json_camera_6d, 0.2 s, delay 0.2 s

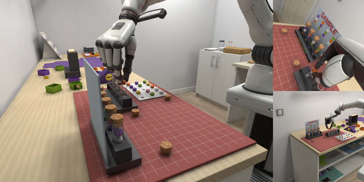R -48 -44 571, 1 94 33, -49 29 -82, 4, tips 21 48 177, 23 83 179, 9 64 89, -14 61 79, -31 59 72. Camera 277, -2 -94 -35
{"arm": {"position": [-0.048, -0.044, 0.571], "rotation": [0.874, 0.152, -0.462, -0.487, 0.290, -0.824], "gripper": 0.004, "thumb": [0.021, 0.048, 0.177], "index": [0.023, 0.083, 0.179], "middle": [0.009, 0.064, 0.089], "ring": [-0.014, 0.061, 0.079], "little": [-0.031, 0.059, 0.072]}}

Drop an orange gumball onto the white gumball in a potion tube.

{"arm": {"position": [-0.047, -0.051, 0.569], "rotation": [0.874, 0.152, -0.462, -0.486, 0.290, -0.824], "gripper": 0.014, "thumb": [0.021, 0.040, 0.176], "index": [0.022, 0.093, 0.178], "middle": [0.009, 0.061, 0.093], "ring": [-0.014, 0.059, 0.084], "little": [-0.030, 0.057, 0.076]}}
